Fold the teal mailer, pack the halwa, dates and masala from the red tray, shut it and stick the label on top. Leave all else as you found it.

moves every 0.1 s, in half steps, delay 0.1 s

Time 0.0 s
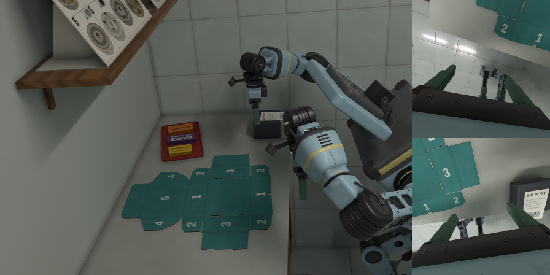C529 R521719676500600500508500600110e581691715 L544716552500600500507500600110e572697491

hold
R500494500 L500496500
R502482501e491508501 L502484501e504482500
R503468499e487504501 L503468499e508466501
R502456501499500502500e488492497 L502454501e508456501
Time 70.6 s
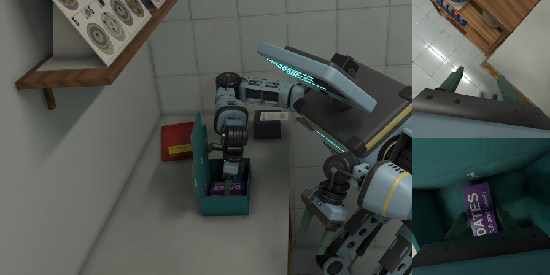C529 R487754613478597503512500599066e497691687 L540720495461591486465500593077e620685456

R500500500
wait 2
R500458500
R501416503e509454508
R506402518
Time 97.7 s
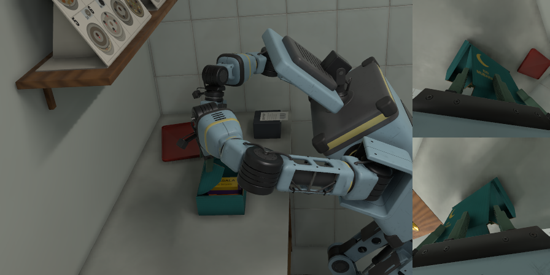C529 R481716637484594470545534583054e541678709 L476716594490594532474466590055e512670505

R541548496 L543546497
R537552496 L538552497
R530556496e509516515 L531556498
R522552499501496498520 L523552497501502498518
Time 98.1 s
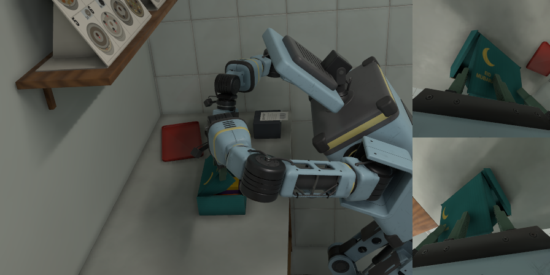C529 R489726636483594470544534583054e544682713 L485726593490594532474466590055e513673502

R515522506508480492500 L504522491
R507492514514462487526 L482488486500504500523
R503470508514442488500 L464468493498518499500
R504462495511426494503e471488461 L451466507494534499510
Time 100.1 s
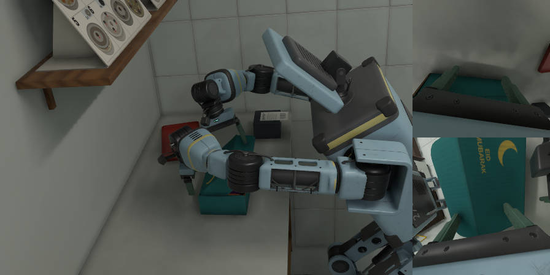C529 R494720624529594483405531511097e528686691 L458747616503596527510473596096e503691540

R520536493505508539500 L537504505500506500500e501488483
R501534498502504520500 L535504504500506500500
R487532501502502512500 L521504502
R484526502501500509491 L506504501501502498500
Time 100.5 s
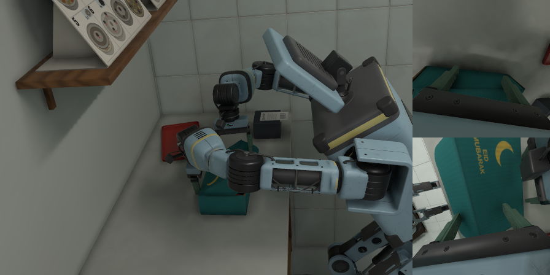C529 R497726622505599485402507516092e530686696 L465747617504596527514473595096e503689537

R484518502501500509500
R486514503502500510486
R488510502501500507500
R490508502
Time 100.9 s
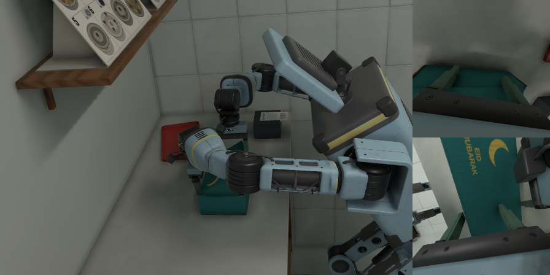C529 R495730623498599486401500516071e530688697 L465747617504596527515472595096e503689537

hold
hold
hold
R503512499502500512500e505494509
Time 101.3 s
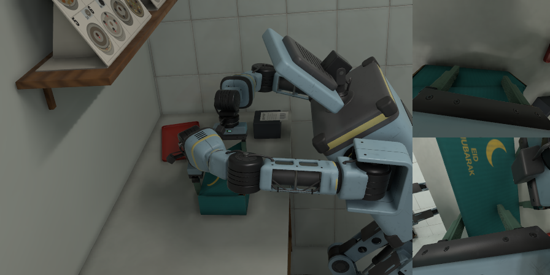C529 R494731623498599486401500516071e530688697 L465747617504596527515472595096e503689537

R509522499503500519505
R512526498503500519500
R512524498502500516505
R509520499502500510500
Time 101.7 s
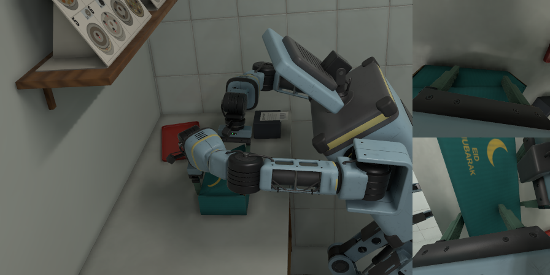C529 R496735622486598488402488516079e532688700 L465748617504596528515472595096e503689537

R506514501
R513510499499500487500
R520506498497500472518
R519512497497500472500
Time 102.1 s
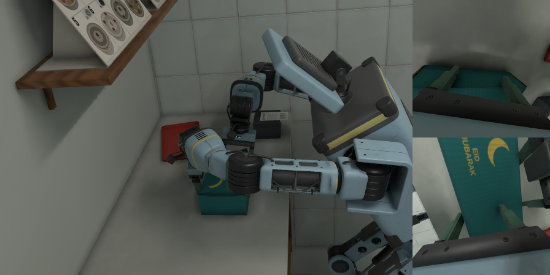C529 R497737622485598488402487516079e532689700 L466748617505596528515472595096e503689537

R509522499497500481500 L498500499
R504526500498500484500 L491492501
R503522499497500486500 L484480502
R503514499498500490500 L484468502
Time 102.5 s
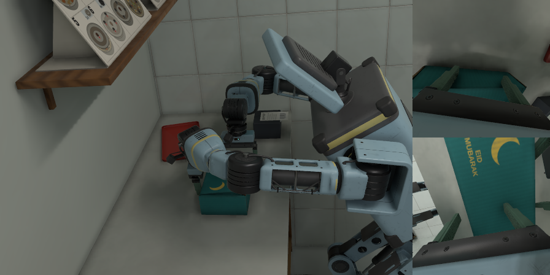C529 R500740622499599486401501516097e531692699 L465747617505596527515472595096e503689537

R502504501 L486460498
R502486501500500500500 L491450492
R502466501502500505500e503472499 L496444489
R500452500503500508500 L498440488
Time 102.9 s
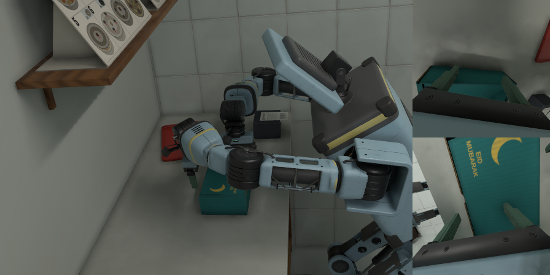C529 R500740622501599485401504516097e531693699 L462739616505596528515472595096e504686538

R500452500501500509500 L499444491
R500470500 L499466493
hold
hold
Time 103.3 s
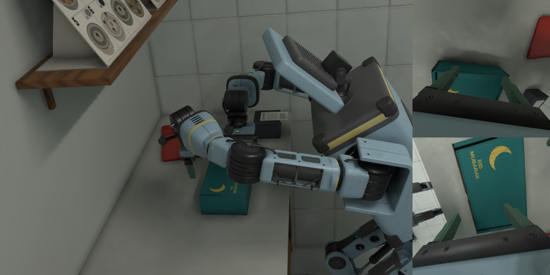C529 R500731622496599486401498516097e532687699 L462728614504596528515472595096e504681538

hold
hold
B497504493
B492512481
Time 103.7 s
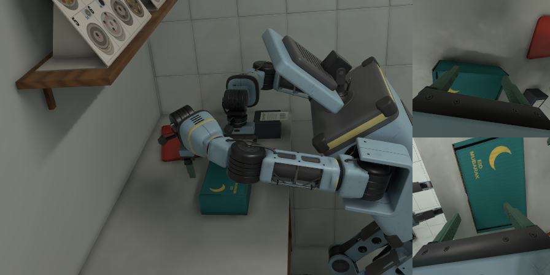C529 R500731622496599486401498516097e532687699 L462728614505596528515472595096e504681538

R501500498502500501500 B487520467
B483527457
R502498496 B480531450
B479532448
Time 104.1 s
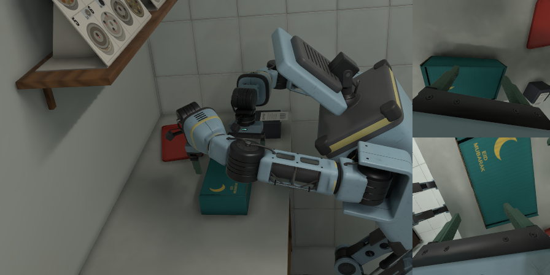C529 R510731624494599487404498528097e551687696 L471728621508596527527472592096e504681540

L500500500 B480531450
B483527456
B487521465
B492513478
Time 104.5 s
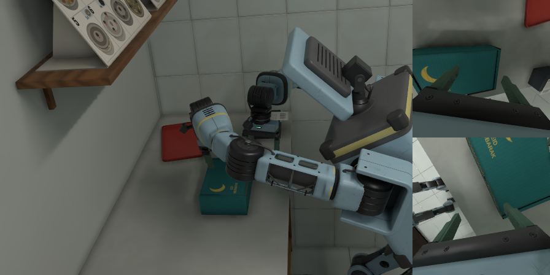C529 R520731624492599488408498540097e568687692 L481728626511596526538472588096e504681542

hold
hold
R502502512501500503500 L498502499499504502481 B500500500
R513506551505498513500 L493498475501528509500
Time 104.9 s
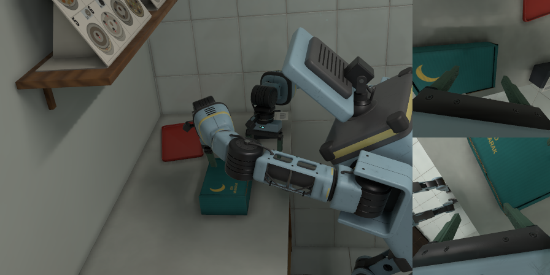C529 R522731625492599488409498542097e573687690 L483728628512596525540472587095e503681542

R526508596511494526500 L488494451504554517468
R533510621514494532500e613514581 L485494444505566519500
R533510625514494532500e623514572 L486496446505568519475
R532510623514494532500e633520561 L483496443505566519500
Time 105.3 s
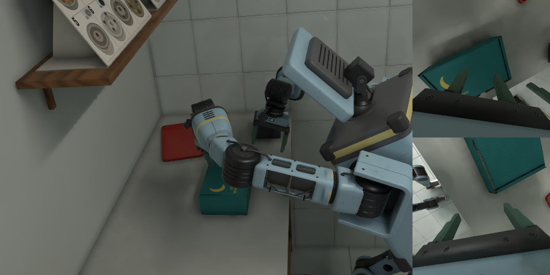C529 R528733648471596497411474537097e596690706 L480727617509597524578478559043e500682532

R531508620514494532500e642528550 L484496441504566521475e491498444
R533508621514494532500e648530535 L483494443504568521500e494500443
R535508622514494534500e657528519 L484492445505566519484e494502447
R540510619516494535500 L486498451502560516500e496508453
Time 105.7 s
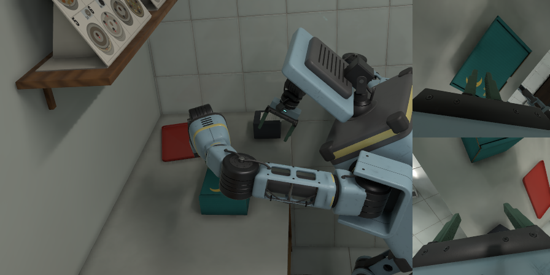C529 R535735671451587504418452530097e619694713 L477726606506597524598489519011e499682522

R544506617517494536485 L488496458502550516494e498500464
R552508607514494532500 L493498471502534512500
R562508598512494529475 L496500483501522507500
R569506588512496529500 L497496492
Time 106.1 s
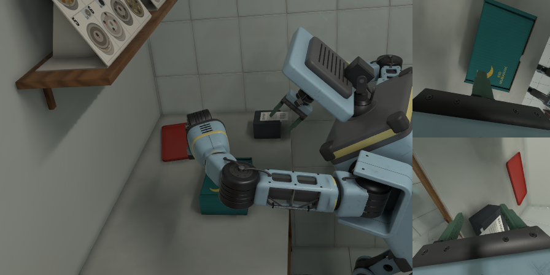C529 R547737697429569510433428518068e661699708 L475725598504597524599500485000e498683513

R575508578512496529481e623500435 L499500497
R571506563511496526500e604500436
R561504550508496521495
R542504533507496514500
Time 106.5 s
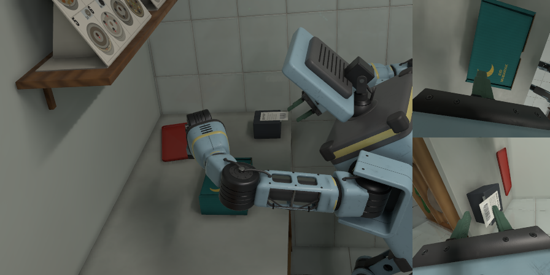C529 R561738710418555513446417511045e680699697 L475725597504597524599500484000e498683513

R525502522505498509500
R512500512
R503500503499500502500
hold
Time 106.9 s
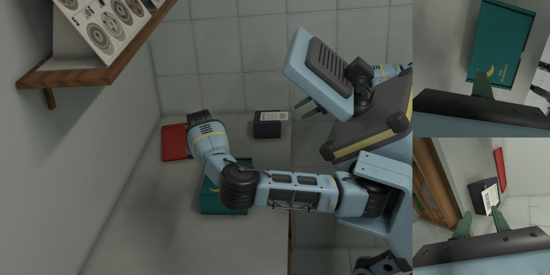C529 R566738714415550513450414508044e687697692 L475725597504597524599500485000e498683513

hold
R476502511
R452506521
R444506519
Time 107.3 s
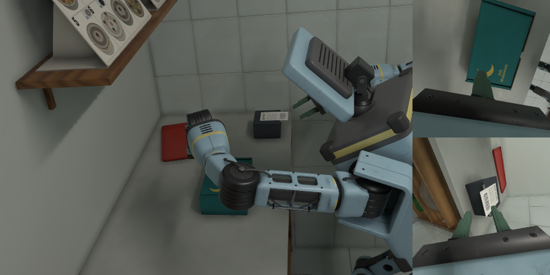C529 R563738716414550513451413508044e685697693 L475725597504597524599500485000e498683513

R451502512
R465498505
R478500501
R488500502
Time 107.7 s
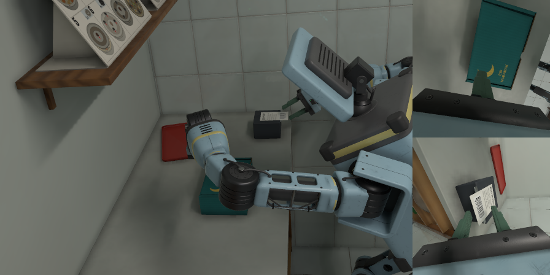C529 R554739718414550513450414508044e676699700 L475725597504597524599500485000e498683513

hold
hold
R500500500500500500460
R500500500500500500460
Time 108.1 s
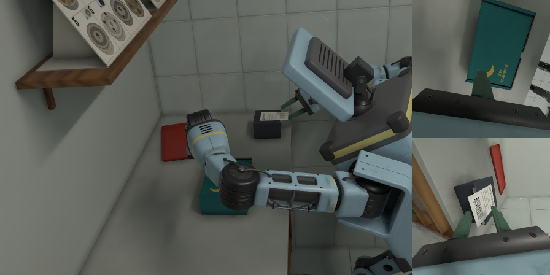C529 R553739718414550513451413508034e674699701 L475725597504597524599500485000e498683513

R500500500500500500465
hold
hold
hold
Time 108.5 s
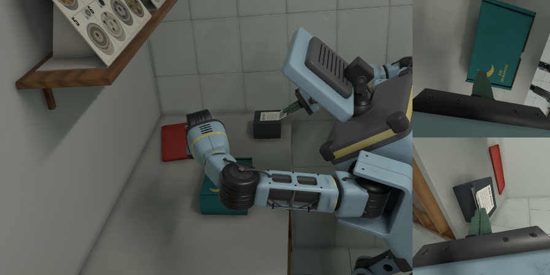C529 R552739718414550513451413508000e674699701 L475725597504597524599500485000e498683513

hold
hold
R500482500
R497458501e500504500
R491438501e495504502
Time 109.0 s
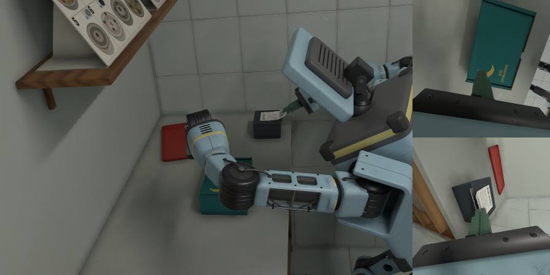C529 R552734718414550513451413508000e674699701 L475725597504597524599500485000e498683513

R491432501e489500504
R500424500e497502501
R507424494e503500497
R494442467
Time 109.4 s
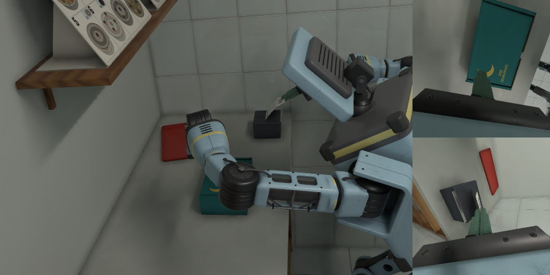C529 R552719718414550513451413508000e674699701 L475725597504597524599500485000e498683513

R475466437
R454488415
R442500406
R440506402
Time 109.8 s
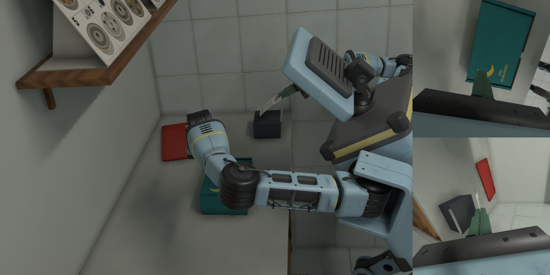C529 R545715704415550513450414508000e669698704 L475725597504597524599500485000e498683513

R440504402
R440504402
R440506400
R440506402e368492513
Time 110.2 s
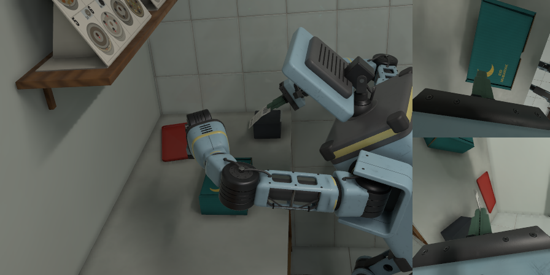C529 R531715683414550513451413508000e648698712 L475725597504597524599500485000e498683513

R440504402e365492505
R440504402e357492489
R440506402501500498500e355498477
R440502402e361494464
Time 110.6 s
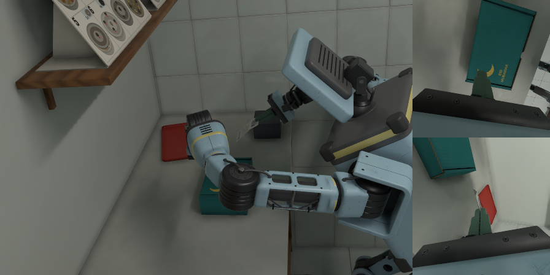C529 R518716662414550513451413508000e619697713 L475725597504597524599500485000e498683513

R440508400e367498454
R440504400e375494442
R441506403
R446502412
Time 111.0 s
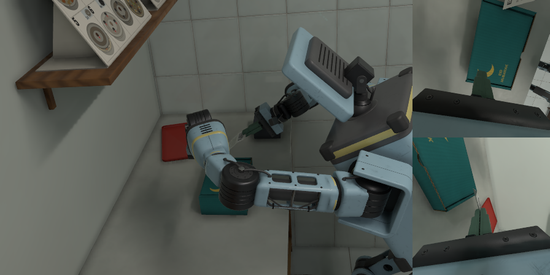C529 R505717641415550513450414508000e590696703 L475725597504597524599500485000e498683513

R456506425
R468502447
R481502468
R493500486
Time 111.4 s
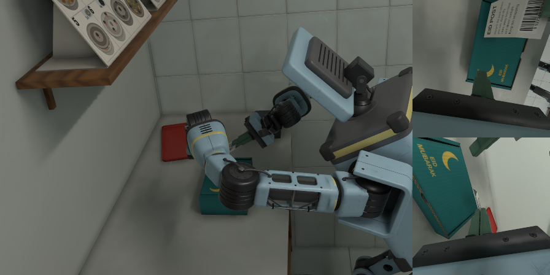C529 R496718627415550514450414508000e573696691 L475725597504597524599500485000e498683513

hold
R500500500
hold
R498502499
R487516494
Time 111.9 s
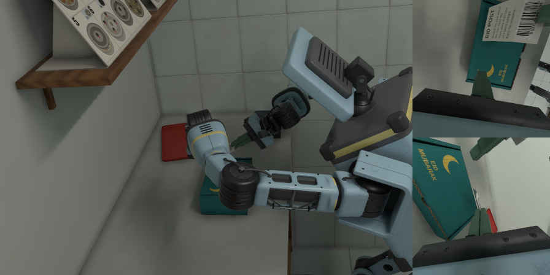C529 R495718626415550513450414508000e571697689 L475725597504597524599500485000e498683513

R477532492e491512492
R485542494
R502544496 L499502506
R515542496 L507510540
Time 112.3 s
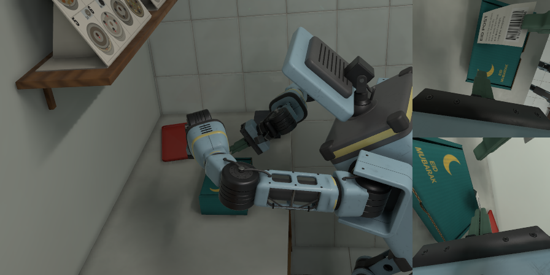C529 R492725625415550513450414508000e570701688 L475725597504597524599500485000e498683513

R520536498 L515518576
R520534500 L518522595
R518534499 L516524594
R514534497 L514530584e514508584
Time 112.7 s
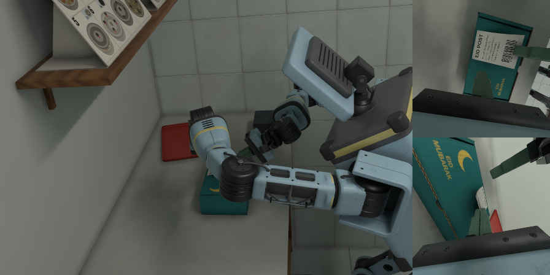C529 R496732624415550513450414508000e571705688 L477728611504597524599500484000e498684525

R512528498 L512538568
R507516499 L507546540
R503506499 L503548514
L500536500
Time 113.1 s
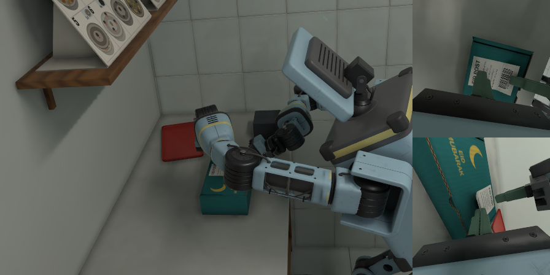C529 R498738624414550513450413508000e571708688 L480736625504597523599500484000e501688539

R500500500 L501522498
hold
hold
R498496499500500500514
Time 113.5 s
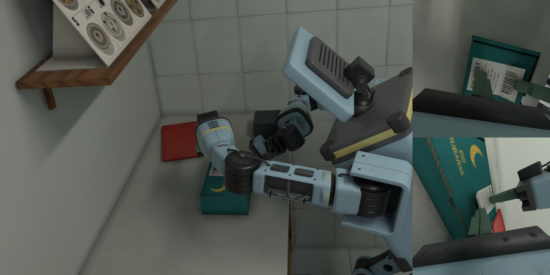C529 R498738624415550513450413508000e571708688 L480740625503597524599501485000e501690539

R500492500e499488502 L499510497
R525486498e504488506
R553484499500500500504e512490514
R555480530e535488535
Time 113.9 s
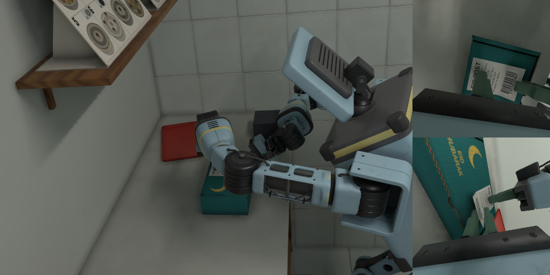C529 R500737624415550513450413508014e571707689 L480740625504597524599500485000e501690539

R537482566500500500506e564484558
R524482595e593482572
R516482609500500500505e610482573
R513482612e615484562
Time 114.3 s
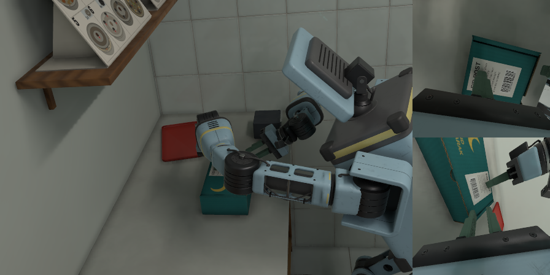C529 R509733636414550513451413508024e584704700 L480740625503597524599500485000e501690539

R512484603e605486545
R508486577
R505492550
R501496524
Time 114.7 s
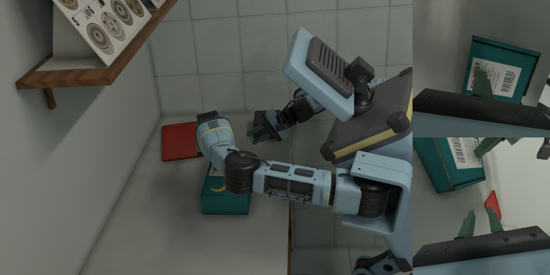C529 R513729657414550513451413508029e606701710 L480740625503597524599500485000e501690539

hold
hold
R498502499
hold
hold
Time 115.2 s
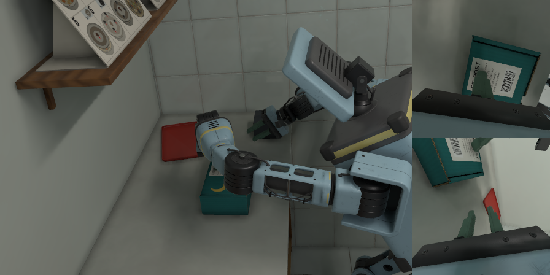C529 R513729660414550513451413508029e609701711 L480740625503597524599500485000e501690539

hold
R497502501
hold
R498502499
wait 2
L499496497
L503484497
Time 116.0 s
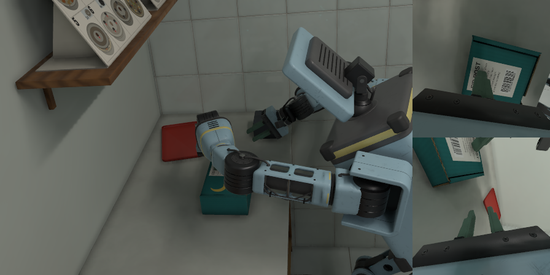C529 R513729659414550513451413508029e609701711 L480740625503597524599500485000e501690539

L523476497
L544482493e496480483
L545500491
L533516494
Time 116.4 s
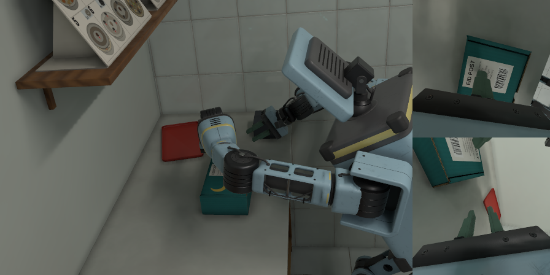C529 R513729659414550513451413508029e609701711 L484737624503597524599500485000e500688537

L516524498
L507526499
L503516499
L501508498
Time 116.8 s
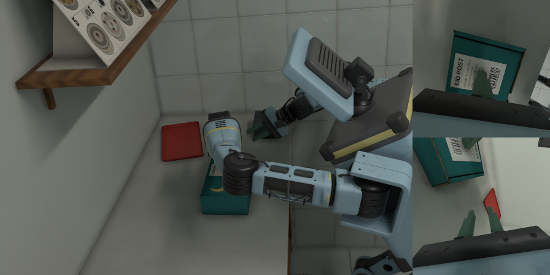C529 R513729660414550513451413508029e609701711 L489740624503597524599500485000e500689535

L500496500
L504484500
L525476498
L544482493e500484485
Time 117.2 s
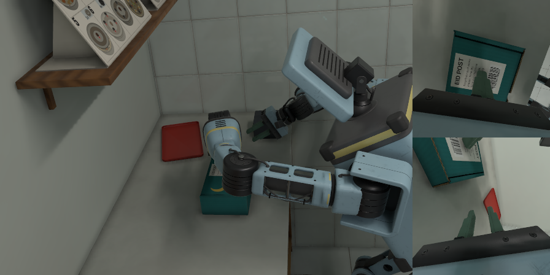C529 R512729660414550513451413508029e609701711 L489739624504597524599500485000e500688535

L544500493e499488487
L533516494
L517526496
L505526498
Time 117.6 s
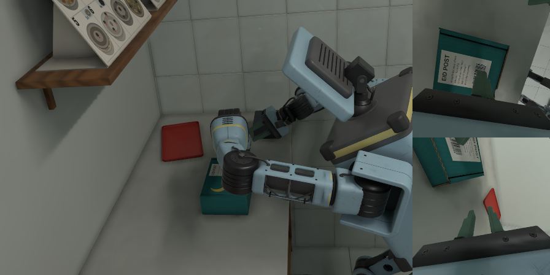C529 R513729660414550513451413508029e609701711 L498739622503597524599500485000e499687533

L500516500
L500510500
hold
hold
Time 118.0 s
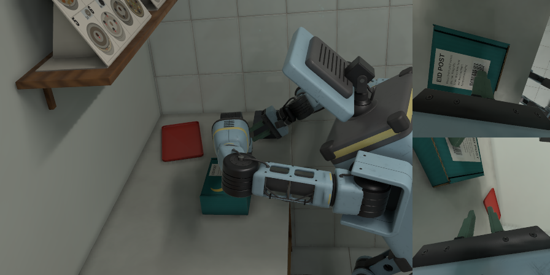C529 R513729659414550513451413508029e609701711 L498741622503597524599501485000e499688533

L499480497
L496450489498500499514
L485434463
L474440428500500500521e495472430
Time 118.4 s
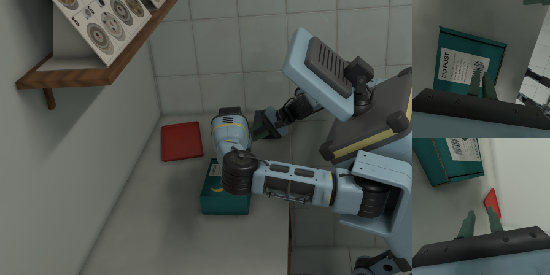C529 R512729660414550513451413508029e609701711 L498734620503597523599500485013e499685532

L464450406e495478411
L464458402501500498512e498486408
L467462410e503486416
L471470420498502499504
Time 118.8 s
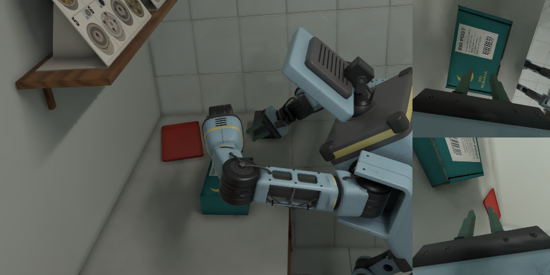C529 R512729659414550513451413508029e609701711 L491724601504597524599500485040e498681515

L479478443
L488488467
L495494487
L498498495
